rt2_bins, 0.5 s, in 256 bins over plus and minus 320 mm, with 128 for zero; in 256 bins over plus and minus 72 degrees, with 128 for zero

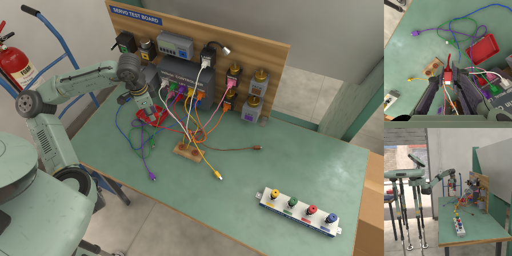R 608 -20 217, 6 -7 -100, 70 71 0, 17. Base. Camera 160 -480 1008, 48 30 -83, 45 -89 -6

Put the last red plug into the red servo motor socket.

0 141 178 107 128 129 176 255 128 128 128
